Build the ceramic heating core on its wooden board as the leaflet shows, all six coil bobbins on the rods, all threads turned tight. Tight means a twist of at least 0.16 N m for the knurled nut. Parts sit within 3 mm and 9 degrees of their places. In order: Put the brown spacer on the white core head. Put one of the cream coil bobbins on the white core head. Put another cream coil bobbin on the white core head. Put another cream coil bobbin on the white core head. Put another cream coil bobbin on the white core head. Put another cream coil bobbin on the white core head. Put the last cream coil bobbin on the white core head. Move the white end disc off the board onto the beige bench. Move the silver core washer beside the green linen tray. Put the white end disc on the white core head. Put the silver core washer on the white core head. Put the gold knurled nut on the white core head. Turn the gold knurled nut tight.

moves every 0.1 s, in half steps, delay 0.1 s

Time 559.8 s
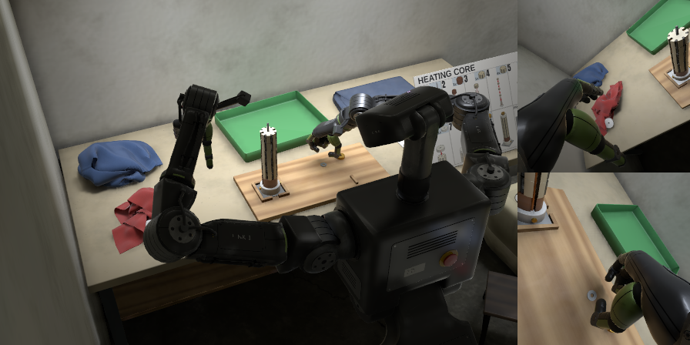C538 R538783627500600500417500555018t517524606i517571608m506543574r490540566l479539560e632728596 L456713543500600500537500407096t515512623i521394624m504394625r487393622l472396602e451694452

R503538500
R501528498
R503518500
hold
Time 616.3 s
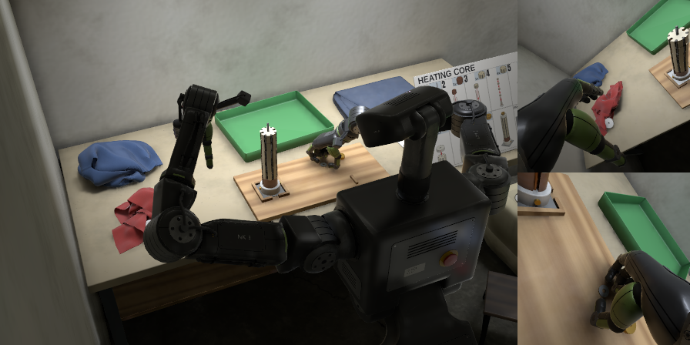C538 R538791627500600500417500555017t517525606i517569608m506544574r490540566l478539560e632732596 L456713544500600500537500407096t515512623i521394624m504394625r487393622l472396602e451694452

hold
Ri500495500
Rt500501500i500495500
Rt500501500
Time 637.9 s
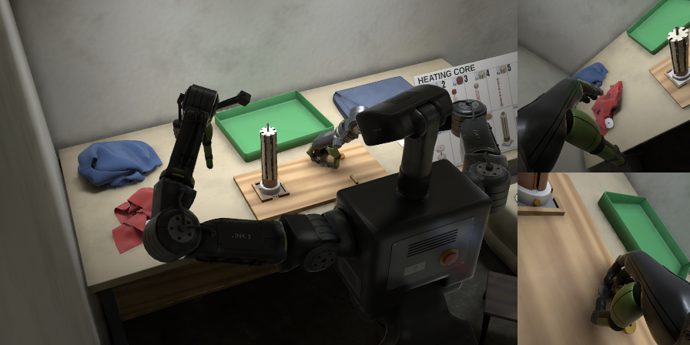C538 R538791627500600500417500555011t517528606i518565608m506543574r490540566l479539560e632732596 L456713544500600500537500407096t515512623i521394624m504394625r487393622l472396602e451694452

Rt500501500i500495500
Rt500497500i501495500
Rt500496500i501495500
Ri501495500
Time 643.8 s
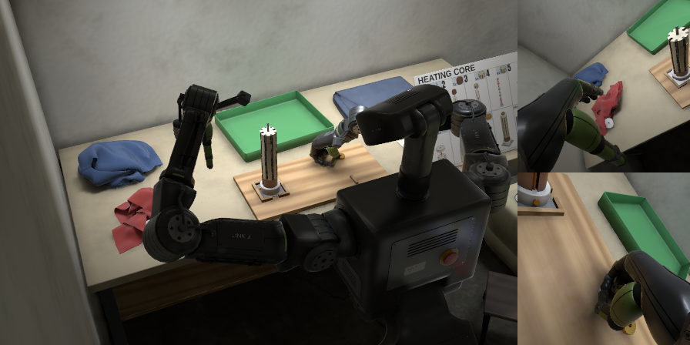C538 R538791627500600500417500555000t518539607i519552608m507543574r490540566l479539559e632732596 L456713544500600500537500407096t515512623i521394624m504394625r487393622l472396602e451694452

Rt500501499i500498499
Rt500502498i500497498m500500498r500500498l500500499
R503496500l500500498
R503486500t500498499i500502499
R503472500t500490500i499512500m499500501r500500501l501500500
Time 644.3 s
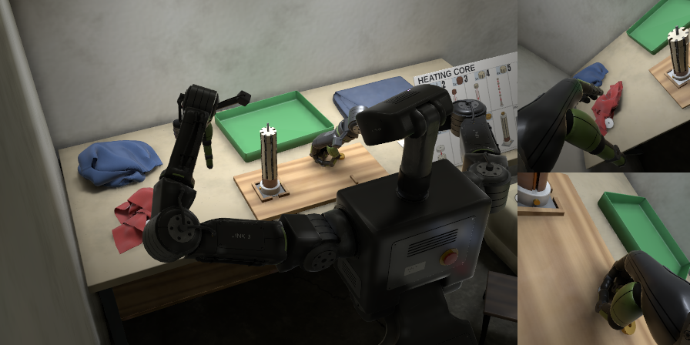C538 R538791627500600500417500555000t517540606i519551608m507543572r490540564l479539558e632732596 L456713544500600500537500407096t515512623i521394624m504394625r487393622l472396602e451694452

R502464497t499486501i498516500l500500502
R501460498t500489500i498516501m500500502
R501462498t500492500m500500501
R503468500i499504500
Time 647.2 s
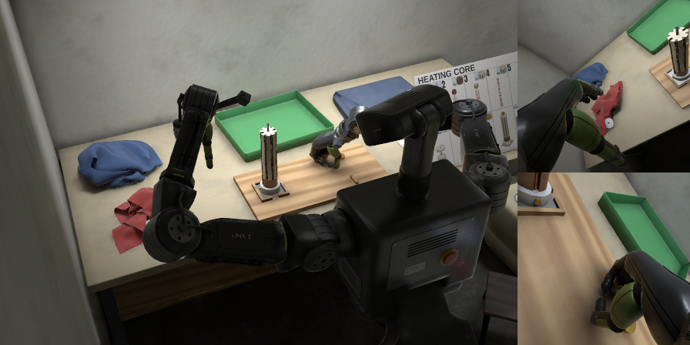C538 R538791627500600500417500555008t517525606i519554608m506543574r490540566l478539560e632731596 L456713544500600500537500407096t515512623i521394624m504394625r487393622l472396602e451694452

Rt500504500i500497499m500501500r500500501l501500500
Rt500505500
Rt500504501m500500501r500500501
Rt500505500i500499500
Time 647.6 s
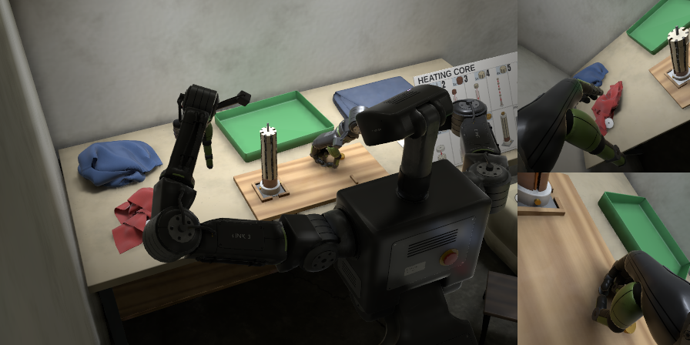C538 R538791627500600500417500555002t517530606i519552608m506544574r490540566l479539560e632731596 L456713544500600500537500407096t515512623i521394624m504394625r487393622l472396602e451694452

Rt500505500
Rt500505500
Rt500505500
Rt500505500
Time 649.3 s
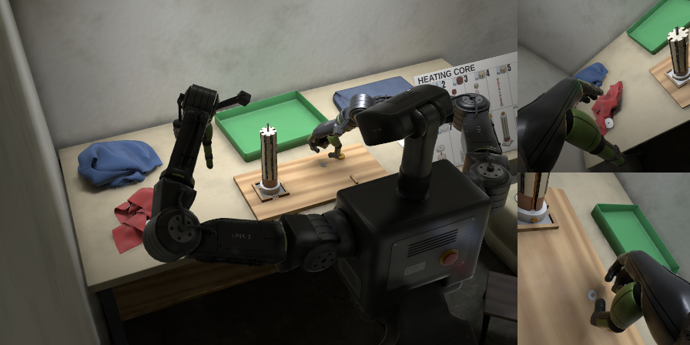C538 R538781627500600500417500555018t517524607i517570608m506543574r490540566l478539559e632727596 L456713543500600500537500407096t515512623i521394624m504394625r487393622l472396602e451694452

hold
hold
R503514500
R502532501
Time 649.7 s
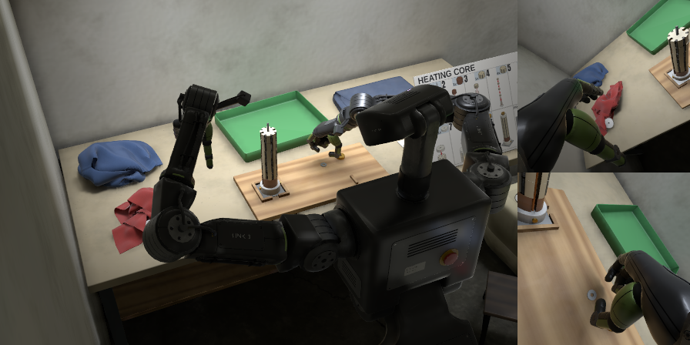C538 R538781627500600500417500555018t517524606i517570608m506543574r490540566l478539559e633727596 L456713544500600500537500407096t515512623i521394624m504394625r487393622l472396602e451694452

R502540501
R502536501e494512501
R503528500
R503516500
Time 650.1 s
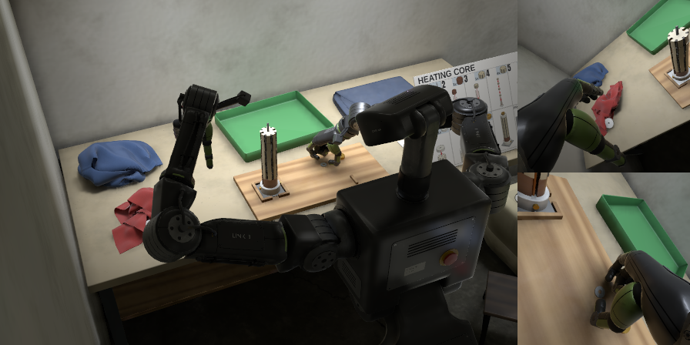C538 R538790627500600500417500555018t517524606i517570608m506543574r490540566l478539559e632731596 L456713544500600500537500407096t515512623i521394624m504394625r487393622l472396602e451694452

hold
R503500500
R501498498
hold
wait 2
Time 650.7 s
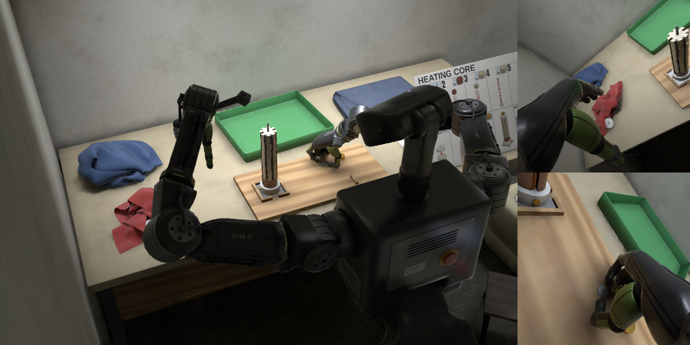C538 R538791627500600500417500555018t517524606i517570608m506543574r490540566l478539559e632731596 L456713544500600500537500407096t515512623i521394624m504394625r487393622l472396602e451694452

Rt500505500i500495500
hold
Ri500495500
Ri501495500
Rt500501500i501495500
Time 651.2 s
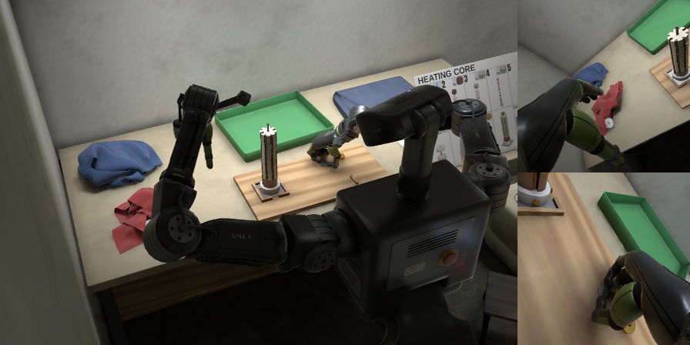C538 R538791627500600500417500555011t517529606i517565608m506543574r490540566l478539559e632731596 L456713544500600500537500407096t515512623i521394624m504394625r487393622l472396602e451694452

Rt500497500i501495500
Rt500496500i501495500
Ri500495500
Ri500495500
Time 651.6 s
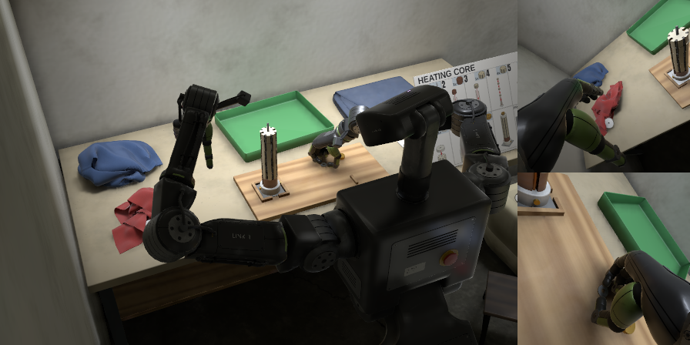C538 R538791627500600500417500555010t517526606i519559608m506543574r490540566l478539559e632731596 L456713544500600500537500407096t515512623i521394624m504394625r487393622l472396602e451694452

Ri500495500
Ri501495500
Rt500501500i500499499
Rt500505499i500497498m500500498r500500498l501500499
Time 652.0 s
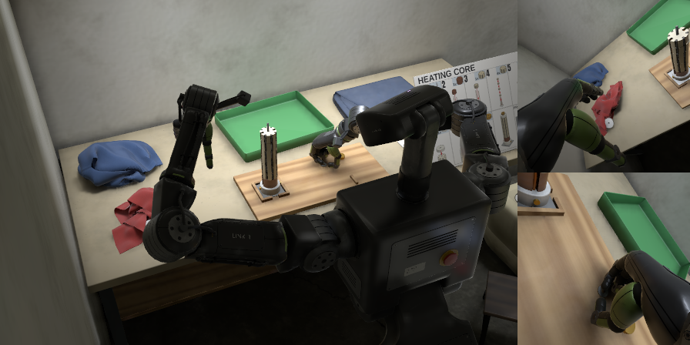C538 R538791627500600500417500555008t517526607i519553608m506543574r490540566l478539559e632731596 L456713544500600500537500407096t515512623i521394624m504394625r487393622l472396602e451694452

Rt500505500i500498500m500501500r501500500l501500500
Rt500505500m500500501r500500501
Rt500505500m500500501r500500501
Rt500505500l500500501
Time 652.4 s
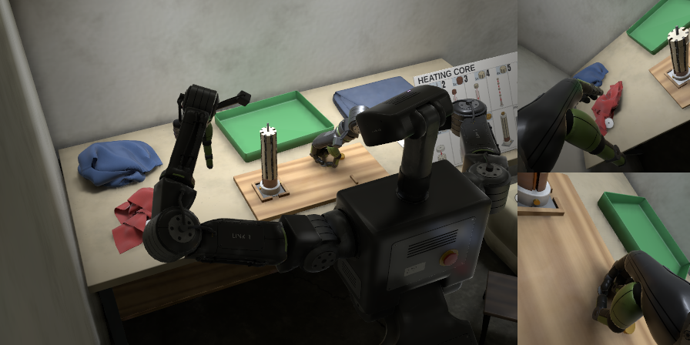C538 R538791627500600500417500555002t517531606i519552608m506543574r490540566l479539559e632731596 L456713544500600500537500407096t515512623i521394624m504394625r487393622l472396602e451694452

Rt500505500
Rt500505500
Rt500505500
Rt500505500
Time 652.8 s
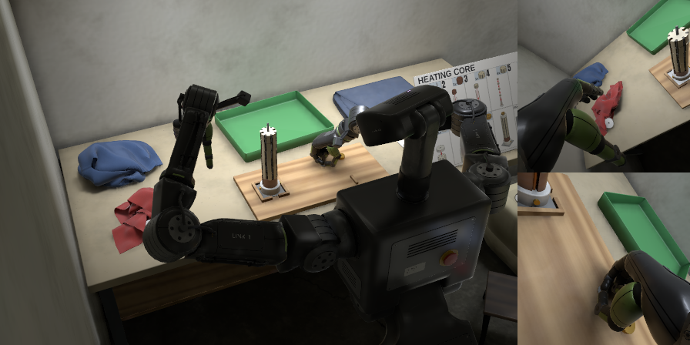C538 R538791627500600500417500555000t517537607i519552608m507543574r490540566l479539560e632731596 L456713544500600500537500407096t515512623i521394624m504394625r487393622l472396602e451694452

Rt500505500
Rt500500499i500498499
R503490500t500498499i500500499
R503478500t500492500i499507500
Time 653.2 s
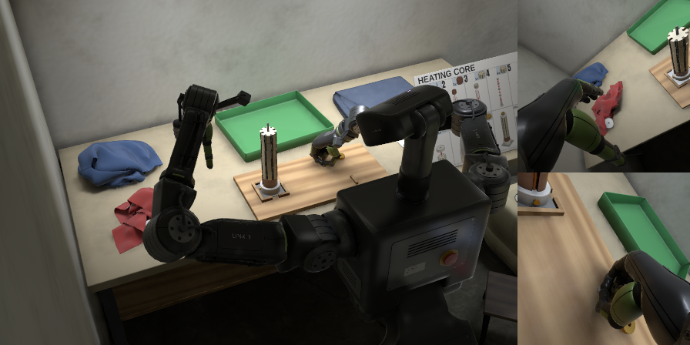C538 R538791627500600500417500555000t517539606i519552608m507543574r490540566l479539560e632731596 L456713544500600500537500407096t515512623i521394624m504394625r487393622l472396602e451694452

R503468500t500488501i498515500
R504464498t500487500i498517499
R504464498i499512499
R501464498t500495500
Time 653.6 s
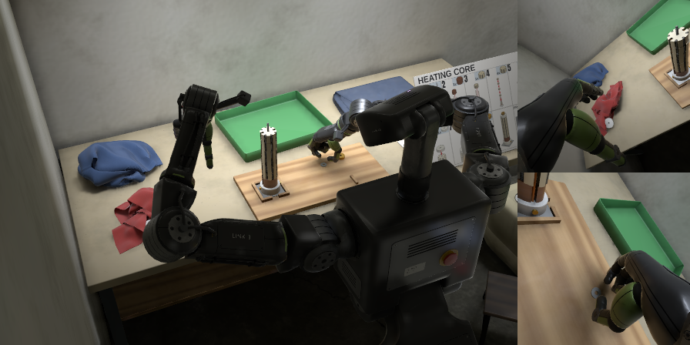C538 R538784627500600500417500555015t517526606i517568607m507543574r490540566l479539560e633728596 L456713543500600500537500407096t515512623i521394624m504394625r487393622l472396602e451694452

R501474498t500498500
R501486498
hold
hold
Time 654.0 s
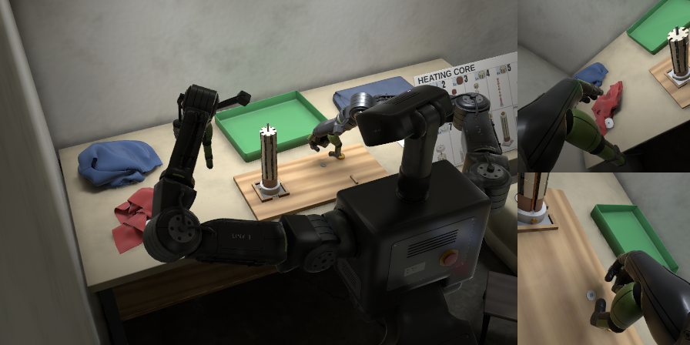C538 R538780627500600500417500555018t517524607i517570607m506543574r490540566l479539560e633727596 L456713544500600500537500407096t515512623i521394624m504394625r487393622l472396602e451694452

hold
R501516498
R501534498
R502542497
R502538497e494512501
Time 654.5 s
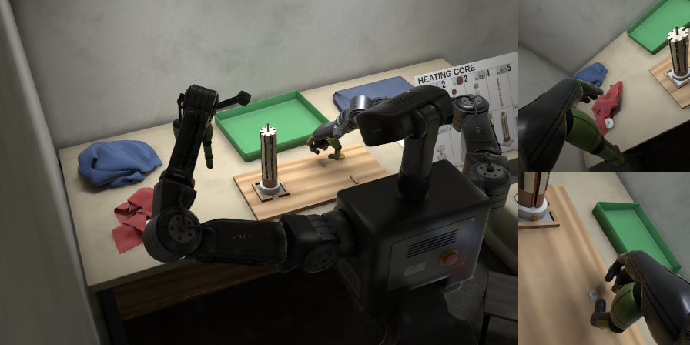C538 R538785627500600500417500555018t517524606i517570607m506543574r490540566l479539560e632730596 L456713543500600500537500407096t515512623i521394624m504394625r487393622l472396602e451694452

R501528498
R503518500
hold
R503500500
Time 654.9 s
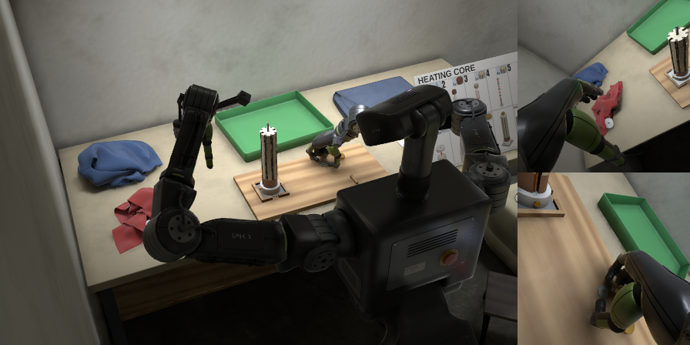C538 R538791627500600500417500555018t517524606i517570607m506543574r490540566l479539560e632731596 L456713543500600500537500407096t515512623i521394624m504394625r487393622l472396602e451694452

hold
hold
Rt500505500i500495500
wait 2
Ri500495500
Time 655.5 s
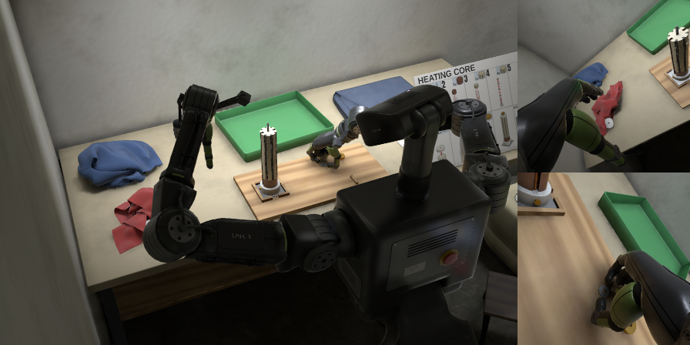C538 R538791627500600500417500555012t517528607i517566608m506543574r490540566l479539560e632731596 L456713544500600500537500407096t515512623i521394624m504394625r487393622l472396602e451694452

hold
Rt500497500i501495500
Rt500496500i501495500
Ri501495500
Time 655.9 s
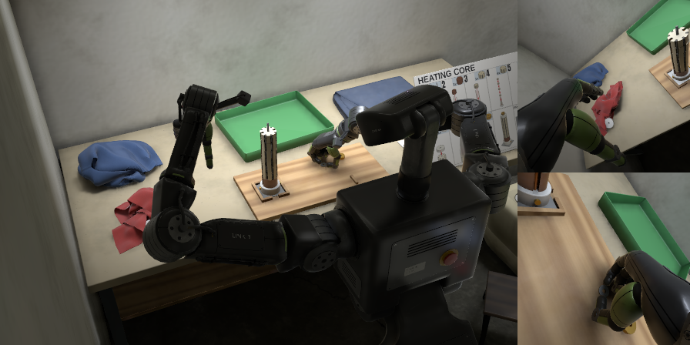C538 R538791627500600500417500555010t517528606i518561608m506543574r490540566l479539560e632731596 L456713544500600500537500407096t515512623i521394624m504394625r487393622l472396602e451694452

Ri500495500
Ri500495500
Ri500495500
Ri501495500
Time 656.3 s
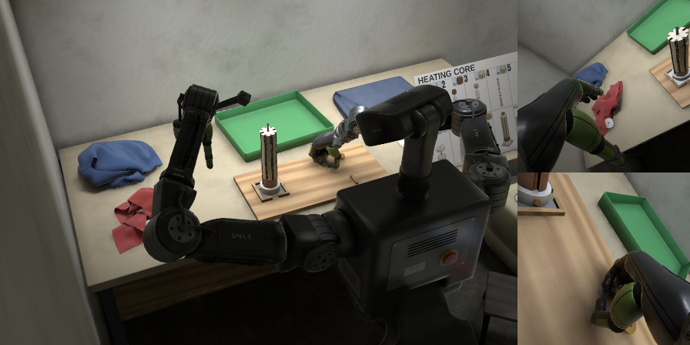C538 R538791627500600500417500555009t517525606i519555608m507543574r490540566l479539560e632731596 L456713544500600500537500407096t515512623i521394624m504394625r487393622l472396602e451694452

Rt500502499i500499499
Rt501505499i501497498m500500497r500500497l500500498
Rt500505500i500498500m500500501r500500499l500499500
Rt500504501m500500501r500500501
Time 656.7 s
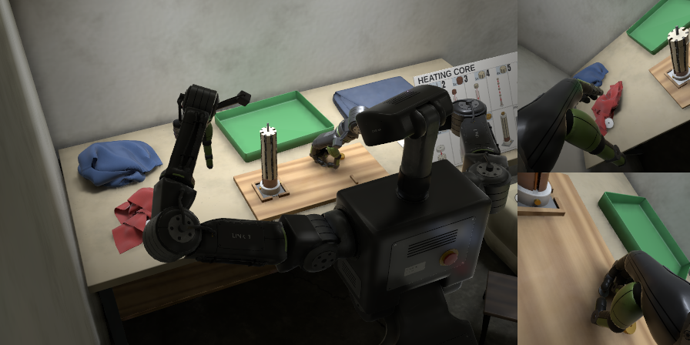C538 R538791627500600500417500555006t517527606i519553607m507543573r490540566l479539559e632731596 L456713544500600500537500407096t515512623i521394624m504394625r487393622l472396602e451694452

Rt500504501r500500502l500500501
Rt500505500r500500501
Rt500505500
Rt500506500
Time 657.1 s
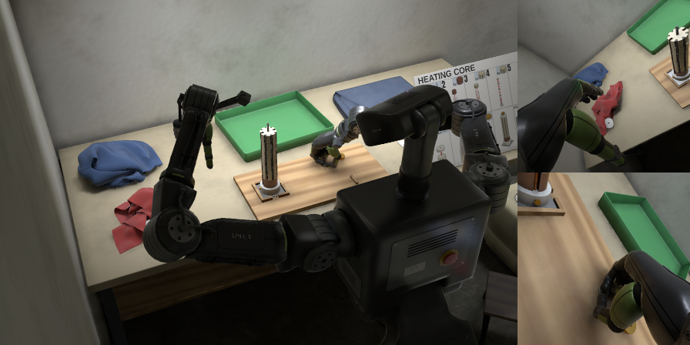C538 R538791627500600500417500555000t518534607i519551608m507543574r490540566l478539560e632731596 L456713544500600500537500407096t515512623i521394624m504394625r487393622l472396602e451694452

Rt500505500
Rt500505500
Rt500505500
Rt500502498i500498498m500500499r500500499
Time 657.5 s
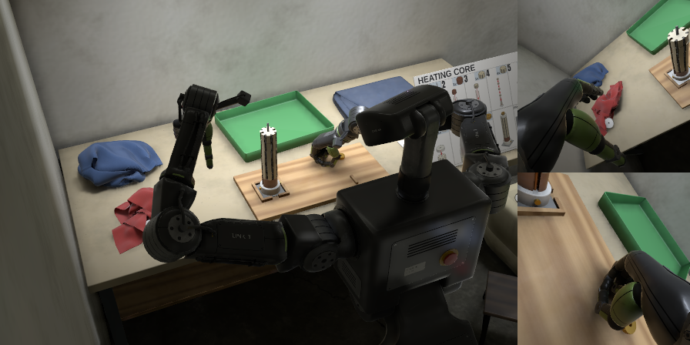C538 R538791627500600500417500555000t517539607i519551608m507543574r490540566l478539560e632731596 L456713544500600500537500407096t515512623i521394624m504394625r487393622l472396602e451694452

Rt501503497i501496497m500500497r500500497l501500498
R503492500t501501498i501498498m500500498r500500498
R503480500t500495500i499507500r500500499l500500499
R501468498t500489501i498516501m500500502r500500502l500500501
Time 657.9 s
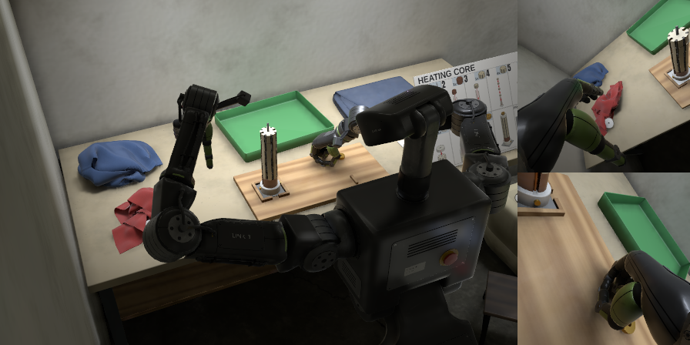C538 R538790627500600500417500555000t518539606i520551607m507543572r490540564l479539558e632731596 L456713544500600500537500407096t515512623i521394624m504394625r487393622l472396602e451694452

R501462498t499486501i498517500
R504462498i498513500
R503464500t500493501
R501474498t500497499
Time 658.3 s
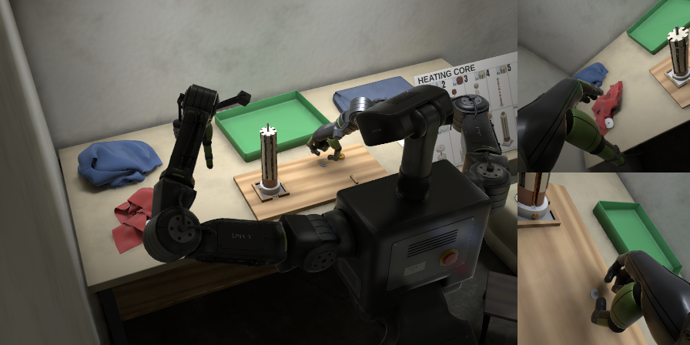C538 R538782627500600500417500555016t517525607i517569607m507543574r490540566l479539559e632727596 L456713543500600500537500407096t515512623i521394624m504394625r487393622l472396602e451694452

R501486498
hold
hold
hold
R504516498
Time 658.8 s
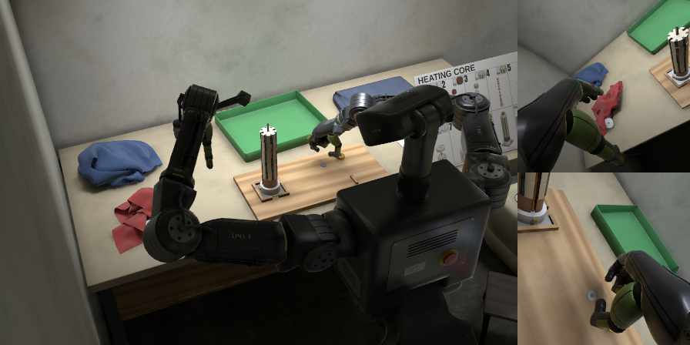C538 R538780627500600500417500555018t517524606i517570608m507543574r490540566l479539559e632727596 L456713544500600500537500407096t515512623i521394624m504394625r487393622l472396602e451694452

R504532498
R503540500
R503538500
R503530500
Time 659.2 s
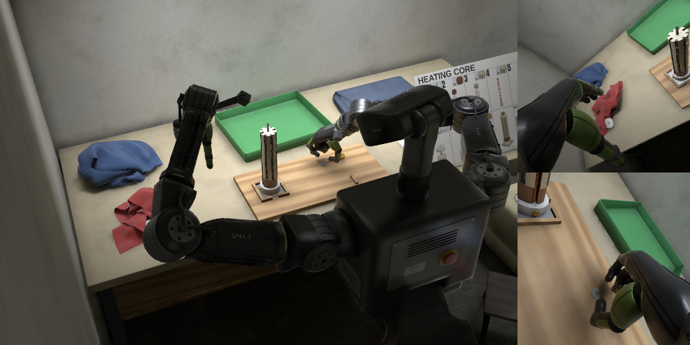C538 R538787627500600500417500555018t517524606i517570608m507543574r490540566l479539559e632731596 L456713544500600500537500407096t515512623i521394624m504394625r487393622l472396602e451694452

R503518500e497502500
R501508498
R501500498
hold
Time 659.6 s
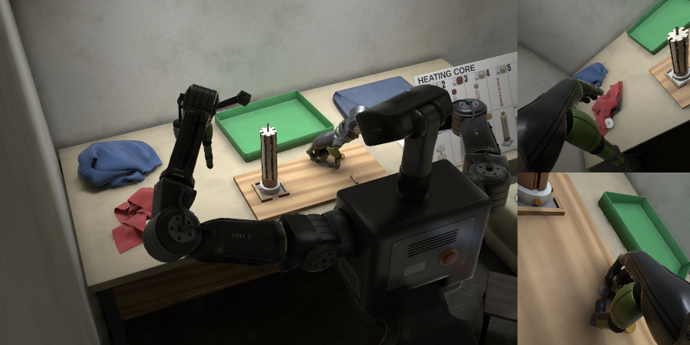C538 R538791627500600500417500555018t517524606i517570608m507543574r490540566l479539559e632731596 L456713543500600500537500407096t515512623i521394624m504394625r487393622l472396602e451694452

hold
Rt500505500i500495500
hold
hold
Ri500495500
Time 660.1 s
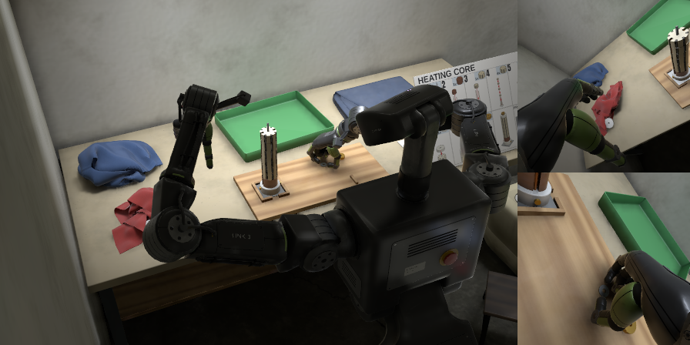C538 R538791627500600500417500555012t517528606i517566608m507543574r490540566l479539559e632731596 L456713544500600500537500407096t515512623i521394624m504394625r487393622l472396602e451694452

Ri500495500
Rt500497500i501495500
Rt500496500i501495500
Ri501495500
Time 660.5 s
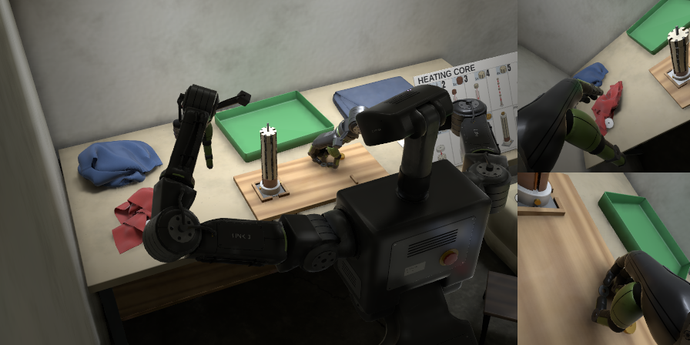C538 R538791627500600500417500555010t517528606i518561608m507543574r490540566l479539559e632731596 L456713544500600500537500407096t515512623i521394624m504394625r487393622l472396602e451694452

Ri500495500
Ri500495500
Ri500495500
Ri500497500
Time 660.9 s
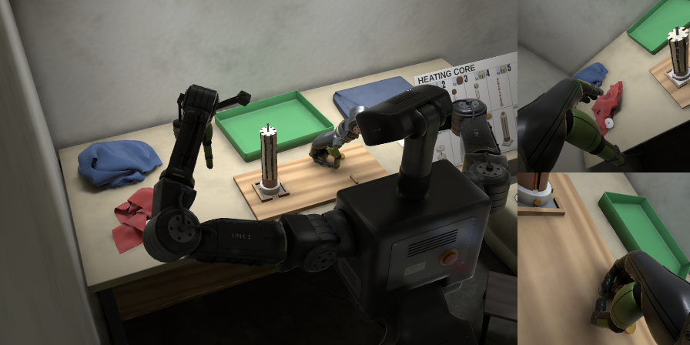C538 R538791627500600500417500555009t517525606i519555608m507543574r490540566l479539559e632731596 L456713544500600500537500407096t515512623i521394624m504394625r487393622l472396602e451694452

Rt500503500i500498499m499500499r500500499
Rt500504500i500498499m499500500r499500500
Rt500505500i500498500
Rt500505500m500500501r500500501
